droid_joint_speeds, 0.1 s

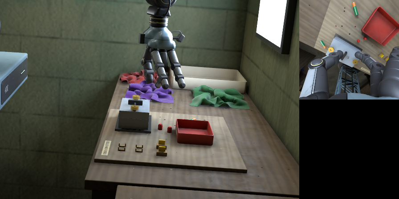R joints -43 29 -11 111 9 40 91, 566 341 971, 0 1 -100, 43 -90 -1, 35, tips 0 -30 176, 30 124 158, 0 28 178, -30 125 157. Torso joints 518. Camera 444 -1261 1326, 7 96 -26, 100 -5 7

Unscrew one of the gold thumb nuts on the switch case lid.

[-0.43, 0.04, -0.33, 0.02, 0.27, 0.00, 1.54, 0.77, 0.000, 0.000, 0.000, 0.000, 0.000, 0.000, 0.000, 0.000, 0.000, 0.000, 0.000, 0.000, -0.004]
